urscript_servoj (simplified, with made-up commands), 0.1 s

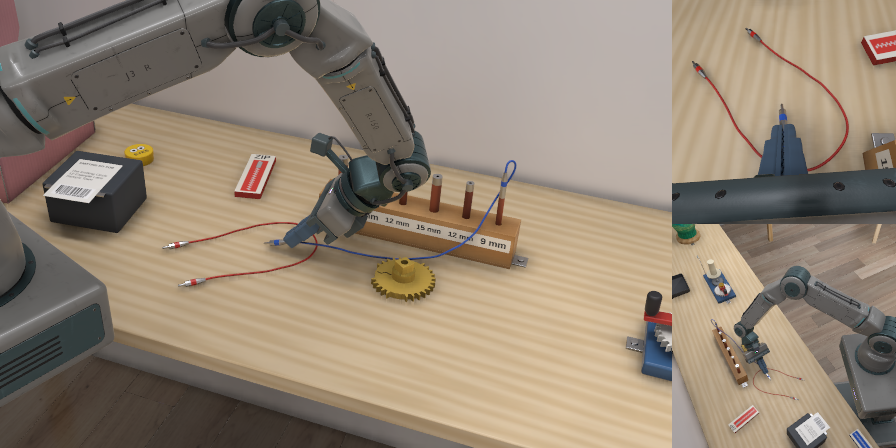R joints 31 65 15 85 15 66 31, 522 -70 30, -32 62 -72, 89 46 0, 1. Torso joints 554. Base. Camera -204 -803 756, 62 55 -56, 68 -74 2
servoj([0.5489, 1.1277, 0.2651, 1.4861, 0.2699, 1.1586, 0.5438])
rq_move(253)
set_torso([0.554])
set_base([0.000, 0.000, 0.0000])

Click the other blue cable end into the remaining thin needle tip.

servoj([0.4993, 1.0026, 0.2472, 1.5535, 0.2172, 1.1377, 0.5538])
rq_move(255)
set_base([0.000, 0.000, 0.0001])
